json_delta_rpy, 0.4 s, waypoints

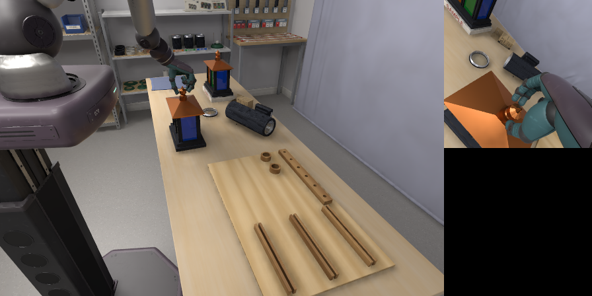R 286 448 223, 0 0 -100, 85 52 0, 34, tips 15 23 124, 24 71 125, 7 71 125, -10 41 64, -22 40 58. Base. Camera 367 -487 578, 7 82 -56, 100 -8 1

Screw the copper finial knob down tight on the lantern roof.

{"arm": {"position": {"x": -2.2, "y": -2.7, "z": -0.4}, "rotation": {"roll": -0.1, "pitch": 0.6, "yaw": 56.0}, "thumb": {"thumb_x": -0.1, "thumb_y": 0.2, "thumb_z": 0.1}, "index": {"index_x": 0.0, "index_y": -0.3, "index_z": 0.0}, "middle": {"middle_x": 0.0, "middle_y": 0.1, "middle_z": 0.0}, "ring": {"ring_x": 0.0, "ring_y": -1.2, "ring_z": 2.1}, "little": {"little_x": 1.1, "little_y": -0.2, "little_z": 1.5}}, "base": {"forward": -0.1, "left": 0.0, "turn_left": 0.0}}
